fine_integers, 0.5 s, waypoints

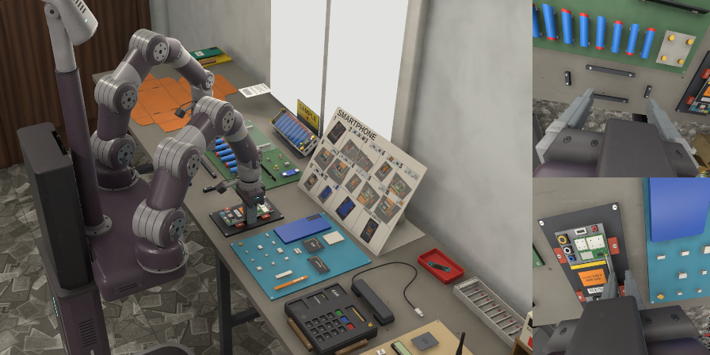R 411 26 31, 0 1 -100, 1 -100 -1, 16. L 406 348 135, 0 0 -100, 0 -100 0, 94. Base. Camera -323 -1472 1354, 38 72 -58, 89 -46 0
41114,2581,3054,-31341,-207,-30,1579,40606,34820,13501,-31409,0,10,9400,0,0,0

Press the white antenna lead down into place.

40942,2526,1300,-31408,-182,4,1624,40565,34799,13521,-31403,0,32,9400,23,-13,2
